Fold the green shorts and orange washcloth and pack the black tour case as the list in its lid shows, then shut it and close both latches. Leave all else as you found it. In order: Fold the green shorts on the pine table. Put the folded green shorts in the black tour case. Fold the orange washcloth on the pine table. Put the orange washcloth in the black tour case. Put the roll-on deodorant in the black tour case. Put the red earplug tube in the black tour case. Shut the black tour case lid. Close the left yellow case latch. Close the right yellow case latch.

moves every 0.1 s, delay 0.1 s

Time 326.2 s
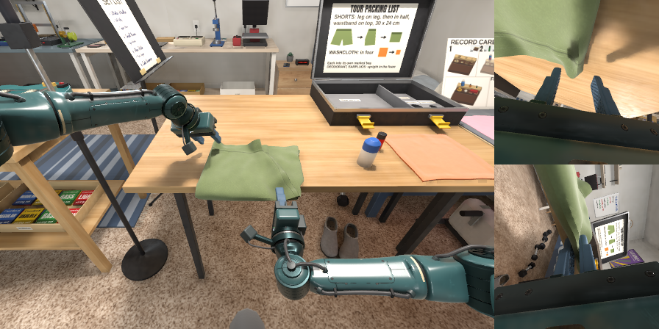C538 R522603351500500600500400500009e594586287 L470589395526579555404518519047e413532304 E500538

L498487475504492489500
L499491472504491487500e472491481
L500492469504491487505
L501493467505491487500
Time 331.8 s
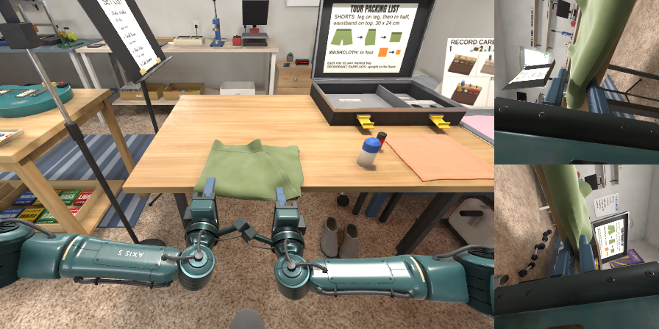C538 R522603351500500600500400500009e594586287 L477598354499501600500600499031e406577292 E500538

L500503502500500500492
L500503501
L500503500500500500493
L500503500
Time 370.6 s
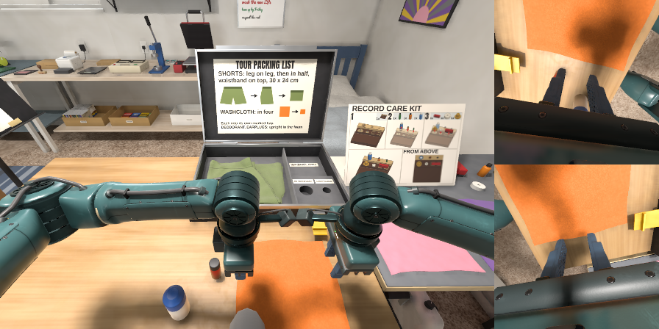C538 R547615305499600505498495600033e617570277 L497614305499600505501505400034e423568304 E500538

R507518465498500499500 L505518465498501500500
R505520465 L504519465498500500500
R504522466498500500500 L503521465498500500500
R503520470 L502519470498500500500
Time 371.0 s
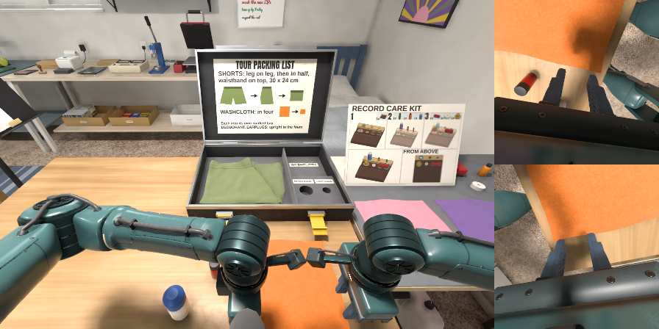C538 R550623290500600502498498600033e621571268 L499621290499600502501502400034e427575302 E500538

R502516478498500500500 L501515477
R501510488 L501509486
R500505496
R500501499
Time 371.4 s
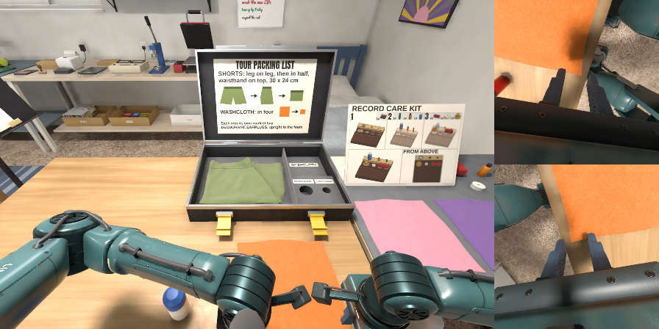C538 R551630281500600500498500600033e623573263 L500628280499600501501501400034e429580300 E500538

hold
hold
hold
R500502500 L500503501
R500505500 L500507502
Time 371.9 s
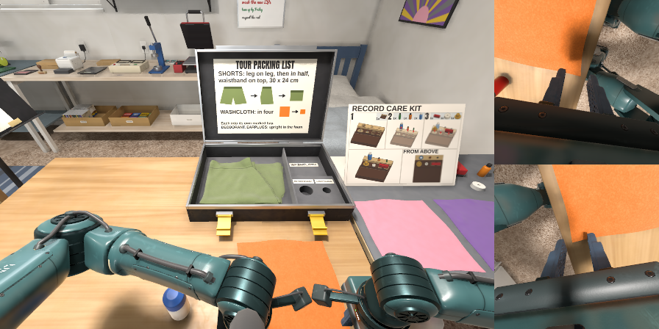C538 R551630280500600500498500600033e623573263 L500628280499600501501501400034e429580300 E500538

R500510501500501500500 L500511502499500499500
R499513503 L500513503
R499515503 L499515504
R500515503 L499515504
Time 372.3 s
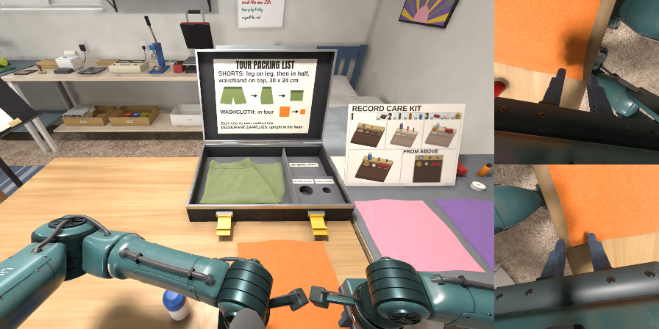C538 R550634281500600500499500600033e623574263 L500633281500600500501500400034e428582299 E500538

R500515503 L500515503
R499514502 L500515503
R499511502 L500512503
R500507502 L500508503
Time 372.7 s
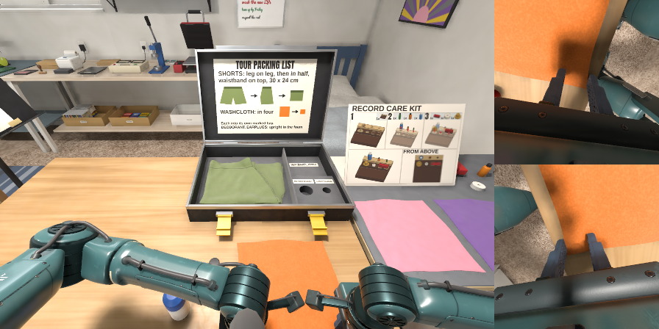C538 R550641282500600500499500600033e622577262 L500640282500600500501500400034e427584297 E500538

R500504501501501499500
hold
R500500500500500500500
hold
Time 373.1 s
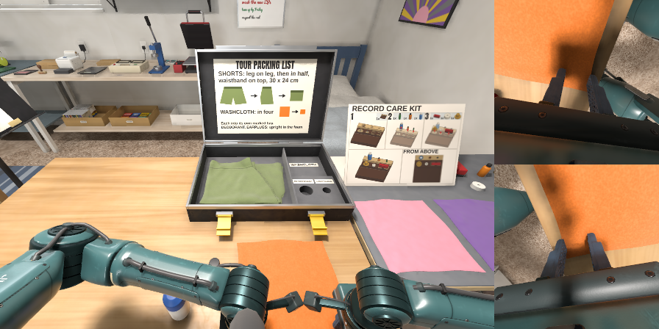C538 R550642282501600501500499600033e621578262 L500641283500600500501500400034e426584297 E500538

L500500500
hold
R500501500 L500501500
R500502500 L500502500
L500503500
R500502500 L500503500
